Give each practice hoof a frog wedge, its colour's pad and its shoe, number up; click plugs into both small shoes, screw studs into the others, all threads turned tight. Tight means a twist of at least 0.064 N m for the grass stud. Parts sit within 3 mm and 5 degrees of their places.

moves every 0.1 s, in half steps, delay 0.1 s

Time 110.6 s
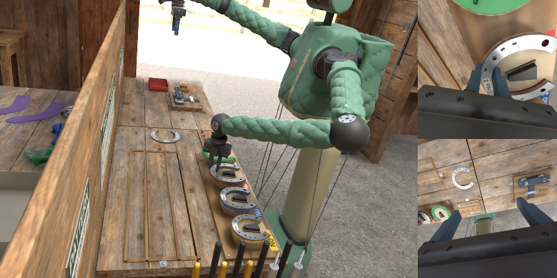C526 R465578700500600500480500598110e530541808 L532690555501600500594499466022e624594479

hold
hold
hold
L500484504
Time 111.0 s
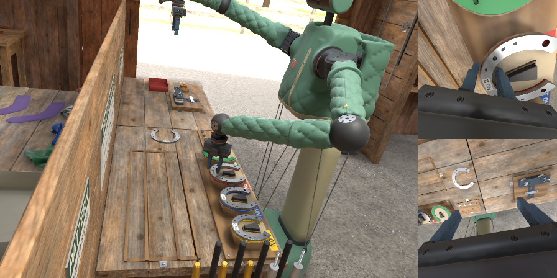C526 R465578700500600500480500598110e530541808 L532690556501600500594499466033e624594479

L496462511500502500500
L480452535500510500507
L455464570500520500500e413508528
L435482597500528500500e381516543
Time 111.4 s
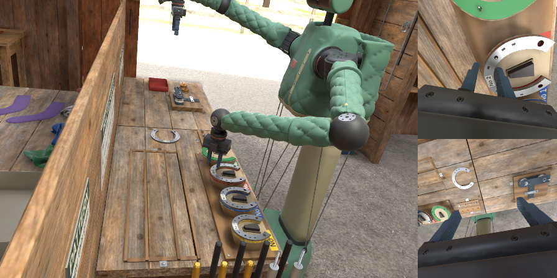C526 R465578700500600500480500598110e530541808 L530685559501600500593499463033e622593480

L426492608500532500500e371520554
L428498611500534500500e371522563
L428502609500532500500e375524569
L432504606499532502500e382522573
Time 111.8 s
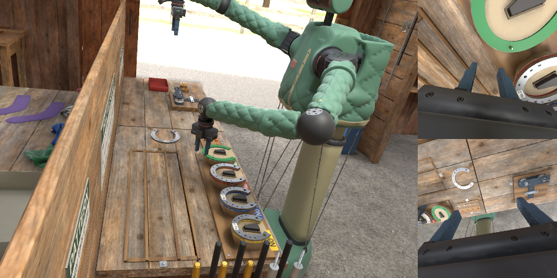C526 R464579700500600500480500598110e530542808 L515683580501600500582499443040e598596490

L432512604501532503500e388526580
L432522604501532503500e395530585
L432532604502530501500e399532591
L434534601500530500500e403530597
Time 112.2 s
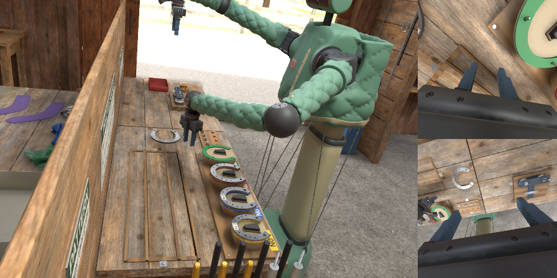C526 R465578700500600500480500598110e530541808 L500686602501600500567499426040e575601505

L431534602499532502500e410530600
L433532598501530503500e418530603
L434532599501530503500
L446530582501526503500
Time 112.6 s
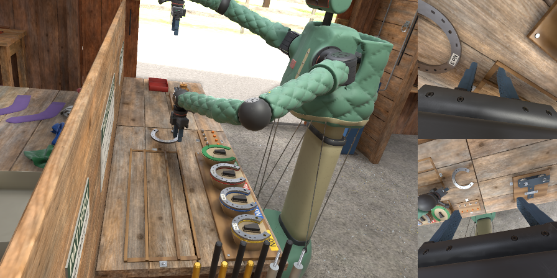C526 R464579701500600500480500598110e530541808 L485694624501600500549499413040e557606524

L466528553502516501500
L480522529502508501500
L494508509499504502500
hold
